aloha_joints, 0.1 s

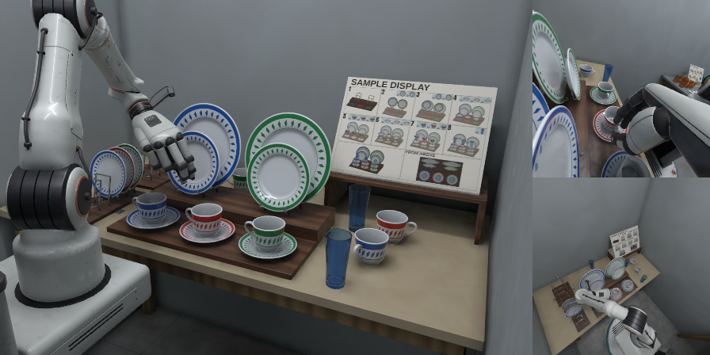R joints -26 24 102 -69 111 129, 524 43 924, 15 -28 -95, -56 -82 15, 18, tips 21 47 177, 34 86 178, 9 86 178, -14 57 94, -30 55 85. Torso joints 454. Base. Camera -469 -672 1367, 85 40 -35, 43 -90 1
[-0.449, 0.411, 1.780, -1.208, 1.935, 2.256, 0.13, 0.021, 0.047, 0.177, 0.034, 0.086, 0.178, 0.009, 0.086, 0.178, -0.014, 0.057, 0.094, -0.030, 0.055, 0.085, 0.454, 0.000, 0.000, 0.000]

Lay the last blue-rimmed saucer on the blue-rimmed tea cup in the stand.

[-0.529, 0.402, 1.799, -1.259, 1.911, 2.216, 0.13, 0.021, 0.047, 0.177, 0.033, 0.086, 0.178, 0.009, 0.086, 0.178, -0.014, 0.057, 0.094, -0.030, 0.056, 0.085, 0.454, 0.000, 0.000, 0.000]
